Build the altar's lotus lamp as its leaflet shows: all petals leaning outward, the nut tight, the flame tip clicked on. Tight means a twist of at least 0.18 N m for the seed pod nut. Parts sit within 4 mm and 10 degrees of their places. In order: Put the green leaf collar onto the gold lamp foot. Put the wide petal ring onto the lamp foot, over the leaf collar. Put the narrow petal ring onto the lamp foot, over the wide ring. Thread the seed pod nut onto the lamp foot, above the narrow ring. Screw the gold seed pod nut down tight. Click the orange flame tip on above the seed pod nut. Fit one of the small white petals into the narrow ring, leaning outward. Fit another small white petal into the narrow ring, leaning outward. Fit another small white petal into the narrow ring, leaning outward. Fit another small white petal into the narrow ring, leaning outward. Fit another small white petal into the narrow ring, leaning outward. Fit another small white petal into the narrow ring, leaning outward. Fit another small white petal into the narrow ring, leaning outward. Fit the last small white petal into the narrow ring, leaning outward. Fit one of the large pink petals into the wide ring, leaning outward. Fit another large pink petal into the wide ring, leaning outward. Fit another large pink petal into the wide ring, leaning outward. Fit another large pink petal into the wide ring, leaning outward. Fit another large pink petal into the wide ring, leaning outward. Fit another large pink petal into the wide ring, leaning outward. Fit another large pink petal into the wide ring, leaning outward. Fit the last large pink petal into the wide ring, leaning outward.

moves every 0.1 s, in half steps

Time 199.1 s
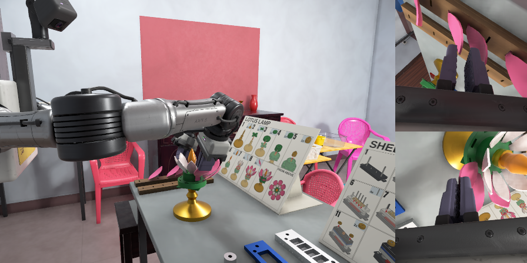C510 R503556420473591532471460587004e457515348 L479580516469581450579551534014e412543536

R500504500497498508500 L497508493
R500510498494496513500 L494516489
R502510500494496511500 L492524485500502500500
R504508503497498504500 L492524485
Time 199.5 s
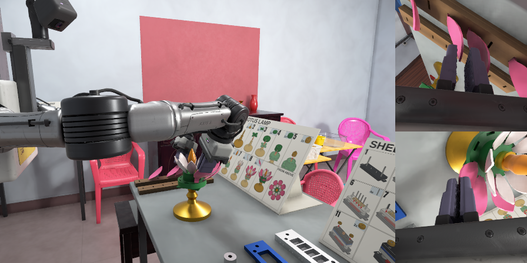C510 R503558420466590529472461588004e458516351 L478583513469581450579551533014e411546537

R503508505 L492522487
R503508505 L493514493
R501510504501502496500 L496506497
R499510504503502494500
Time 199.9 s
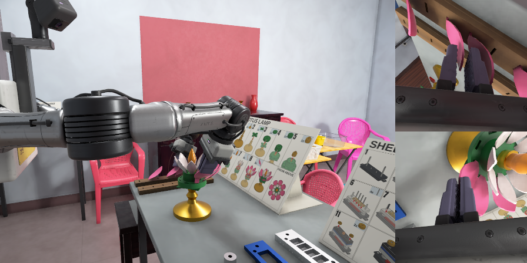C510 R504559419467590529471461588004e459516352 L477586511469581450579551533014e410549537

hold
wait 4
L499500504
L499500506
hold
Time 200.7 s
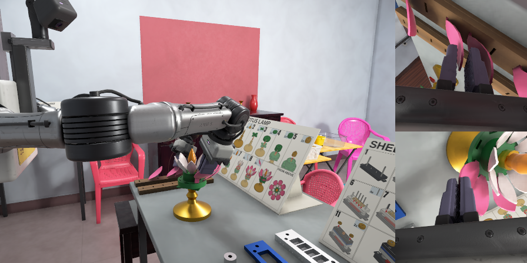C510 R504559419467590529471461587004e459516351 L477586511469581450579551533014e410549537

hold
hold
R497502508
R497498506500500500500
R495494505
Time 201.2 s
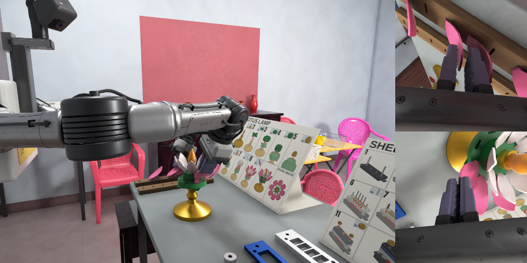C510 R504558420467590529471461588004e459516351 L477586512469581450579551533014e410549537

R495490503500500502500
R496492501
hold
hold
hold
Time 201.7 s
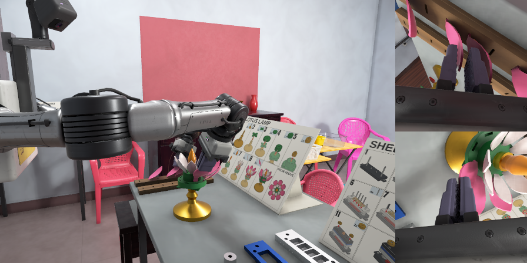C510 R503557420467590529471461588004e459515351 L477586512469581450579551533014e410549537

hold
R500502500500500498500
R498506500499500496500
R500508502
R502506502
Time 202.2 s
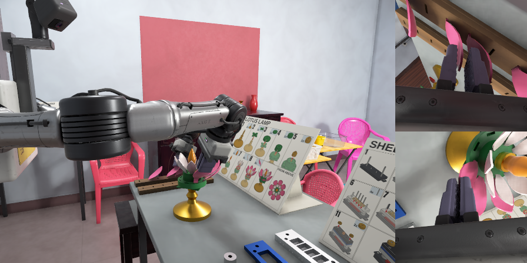C510 R503558420468590529471462588004e458516351 L477586512469581450579551533014e410549537

R503508505
R505508505
R502510502501500496500
R498510500501500494500
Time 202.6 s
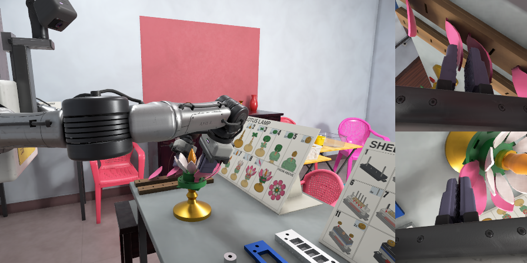C510 R504558420469590529470462587004e459516351 L477586512469581450579551533014e410549537

R498510500501502496500
hold
hold
R497506504
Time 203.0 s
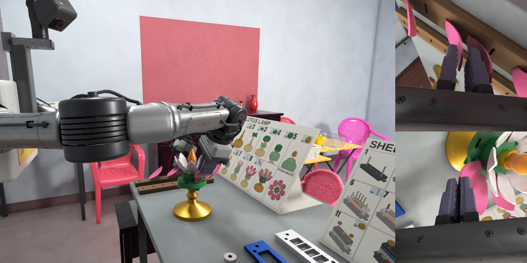C510 R504559420470591530470461587004e458516350 L477586512469581450579551533014e410549537

hold
R496502501
R496496501498500502500
R496492499497498504500
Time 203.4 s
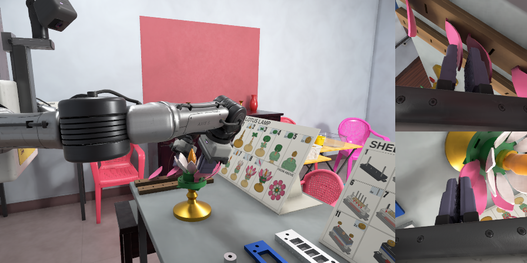C510 R503558420470591530471462588004e458516350 L477586512469581450579551533014e410549537

R498490498499498504500
R500492500
hold
hold
hold
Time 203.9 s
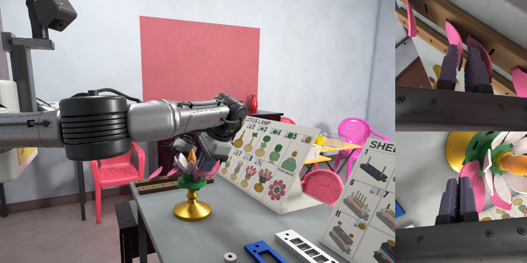C510 R503557420468590529470462587004e458516351 L477586512469581450579551533014e410549537

R500502498497500495500
R501506496493500493500
R500508498495500495500
R502506500
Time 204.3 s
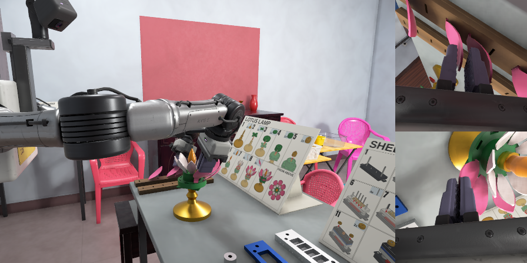C510 R503558420471592526469465589004e458515350 L477586512469581450579551533014e410549537

R504506503e501496504
R506506503
R502508502501500496500
R500506500501502494500
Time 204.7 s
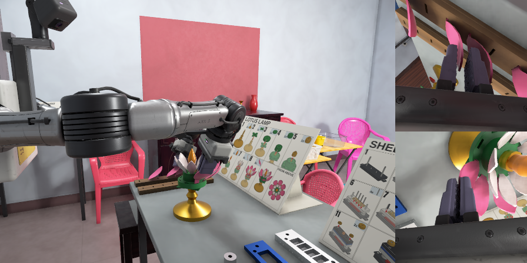C510 R504559420472592526469466588004e458515351 L477586512469581450579551533014e410549537

R500504500
L500498500
R502500500500500498500
hold
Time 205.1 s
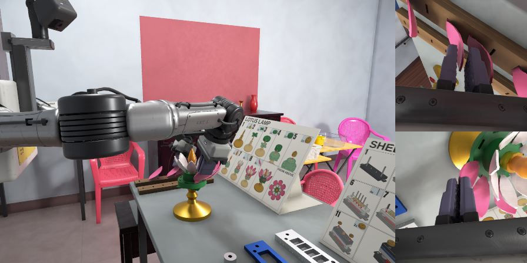C510 R503560420473593526468466588004e458515350 L477586512469581450579551533014e410549537

R502500500
R496504497504500488500
R492508497509500479500
R492508497507502483500
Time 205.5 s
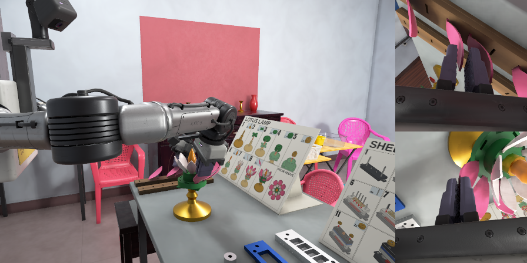C510 R502561419482594530465466587004e456516346 L477586512469581450579551533014e410549537

R496508497503502492510 L500500500500500500486
R500504500500500498508
hold
hold
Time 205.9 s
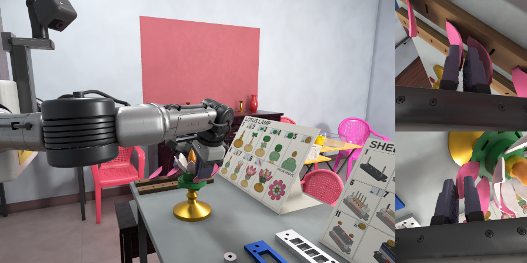C510 R502561419484594531465466587012e455516344 L477586512469581450579551533007e409549537

hold
hold
L502502498500500500500
R503492496 L502496498
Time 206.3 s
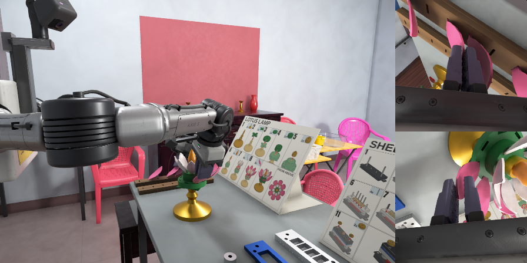C510 R502561419484594530465466587012e455516344 L477586512468581450579552533005e410548537

R503480492 L502488498
R498462490500500498500 L505474491502492500500
R489450492499500496500 L509460481506482501500e498486514
R466442497497502491500 L514450449514458500500e490490525
